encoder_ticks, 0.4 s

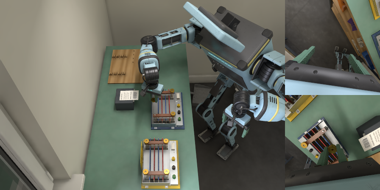R joints 120 24 -77 82 88 -103 31, 572 -126 149, -1 0 -100, 44 -90 0, 26. L joints 141 65 -92 118 106 -101 54, 429 316 202, -1 0 -100, 0 -100 0, 110. Torso joints 358. Base. Camera 1243 713 1445, -38 -53 -76, -76 64 -7
3414,2326,1167,2984,3055,880,2406,26,3650,2792,1002,3387,3251,904,2659,110,358,0,0,2048

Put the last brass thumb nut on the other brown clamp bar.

3402,2217,1143,2836,3015,918,2286,1,3649,2791,1001,3388,3251,905,2660,110,359,0,0,2048
